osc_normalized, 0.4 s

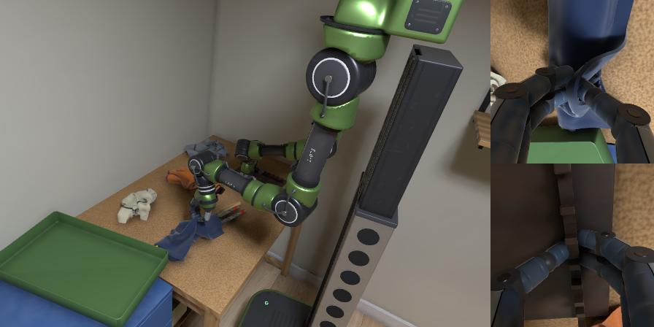R 403 -279 26, 0 0 -100, 19 98 0, 5, tips 0 -10 145, 12 11 147, -12 12 146. L 446 128 119, 29 -13 -95, -85 41 -32, 0, tips 0 7 146, 12 -7 148, -12 -7 147. Base. Camera 36 956 939, 25 -81 -52, -92 -37 13

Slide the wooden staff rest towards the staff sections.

[-0.011, 0.078, 0.004, 0.000, 0.001, 0.031, 1.00, 0.000, 0.000, 0.000, 0.000, 0.000, 0.000, 0.000, 0.000, 0.000, 0.069, -0.030, 0.100, -0.029, -0.069, 0.001, 1.00, 0.000, 0.000, 0.000, 0.000, 0.000, 0.000, 0.000, 0.000, 0.000, 0.000, 0.000, 0.000]
